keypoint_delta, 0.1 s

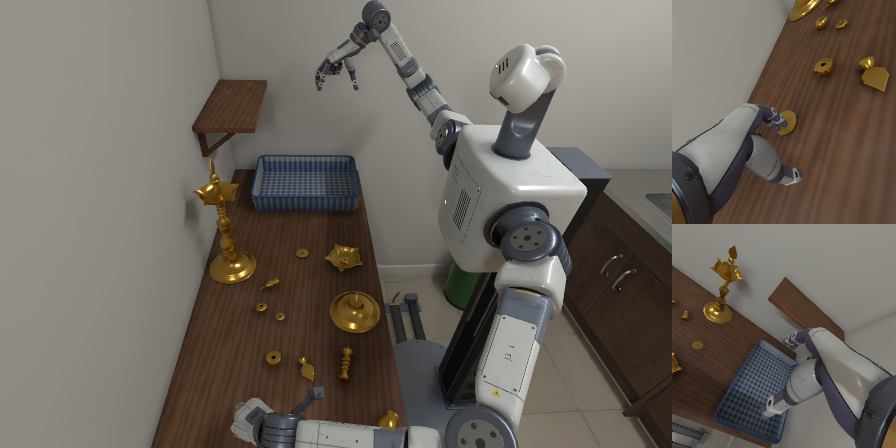R 21 400 1158, 0 100 0, -100 0 -6, 96, tips 15 -12 123, 24 105 124, 6 106 125, -10 40 66, -21 39 60. L -132 877 317, 0 100 0, 74 0 -67, 73, tips 15 -3 125, 24 -90 126, 6 -91 125, -10 -40 66, -21 -39 60. Base. Camera 1721, 2 64 76, 100 -4 0

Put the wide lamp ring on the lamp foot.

R500500500t500500500i500500500m500500500r500500500l500500500 L488500511504500497497500503t500500500i500499500m500500500r500500500l500500500 B500500500
